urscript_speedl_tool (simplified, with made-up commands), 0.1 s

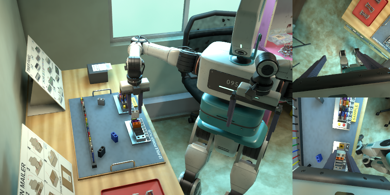R -36 929 1191, 1 100 0, 96 -1 27, 37. L 371 721 830, 0 100 0, -86 0 51, 128. Base. Camera 1035, 1 58 81, 100 -2 0

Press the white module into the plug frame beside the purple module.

right: speedl(in_tool([0.006, 0.003, 0.004, 0.00, 0.00, 0.00]), a=5)
right: rq_move(200)
left: speedl(in_tool([0.000, 0.000, 0.000, 0.00, 0.00, 0.00]), a=5)
left: rq_move(0)
set_base([0.000, 0.000, 0.00])
